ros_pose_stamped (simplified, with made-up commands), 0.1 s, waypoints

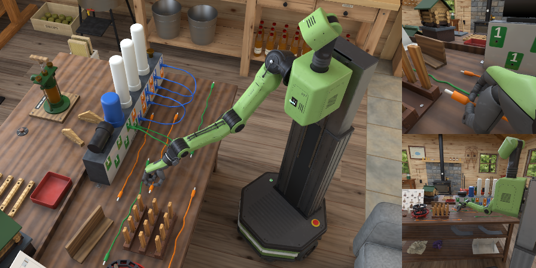R 698 -236 835, 40 36 -85, 71 -71 3, 0, tips 18 38 105, 19 54 107, 6 43 67, -10 40 60. Base. Camera 1116 662 2345, -39 -51 -76, -80 61 0
pose: {position: {x: 0.6976, y: -0.2361, z: 0.8353}, orientation: {x: -0.886, y: -0.372, z: -0.262, w: 0.091}}
gripper: {position: 0.0000}
thumb: {thumb_x: 0.0177, thumb_y: 0.0382, thumb_z: 0.1049}
index: {index_x: 0.0189, index_y: 0.0544, index_z: 0.1070}
middle: {middle_x: 0.0062, middle_y: 0.0431, middle_z: 0.0674}
ring: {ring_x: -0.0100, ring_y: 0.0402, ring_z: 0.0599}
base: {forward: 0.0000, left: 0.0000, turn_left: 0.000}

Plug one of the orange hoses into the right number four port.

pose: {position: {x: 0.6959, y: -0.1908, z: 0.8881}, orientation: {x: -0.861, y: -0.388, z: -0.314, w: 0.093}}
thumb: {thumb_x: 0.0183, thumb_y: 0.0448, thumb_z: 0.1020}
index: {index_x: 0.0204, index_y: 0.0470, index_z: 0.1031}
middle: {middle_x: 0.0061, middle_y: 0.0431, middle_z: 0.0662}
ring: {ring_x: -0.0100, ring_y: 0.0412, ring_z: 0.0570}
base: {forward: 0.0000, left: 0.0000, turn_left: -0.001}
